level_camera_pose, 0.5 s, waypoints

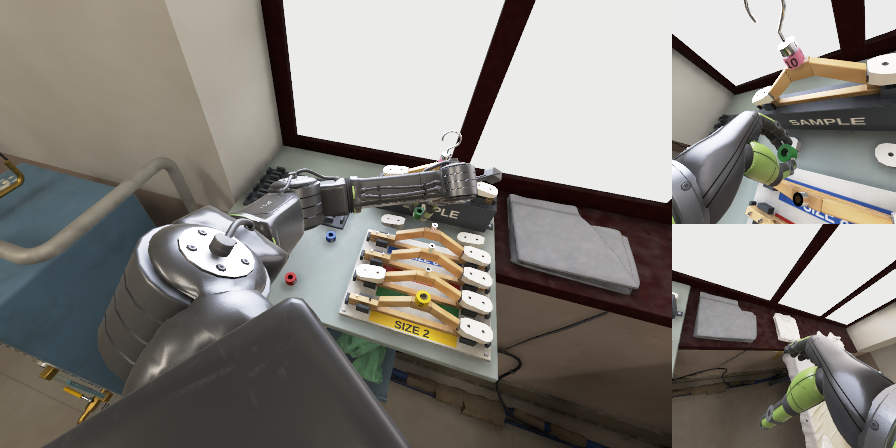R 516 241 153, 0 100 0, 81 0 59, 96, tips 15 -12 123, 21 106 124, 4 106 125, -13 107 122, -28 104 102. L 213 544 532, 5 100 4, 29 3 -96, 20, tips 15 -30 124, 24 -65 125, 6 -65 125, -10 -41 57, -22 -41 51. Base. Head 54 48. Camera 640, 0 74 67, 100 0 0
R629560288500600500581500559096t500500500i500500500m500500500r500500500l500500500 L553636383505600504529503404020t500500500i500500500m500500500r500500500l500500500 B500500500 E500500

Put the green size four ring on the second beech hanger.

L542623357521598504472510404004t501492498i499507498m500505498r500498499
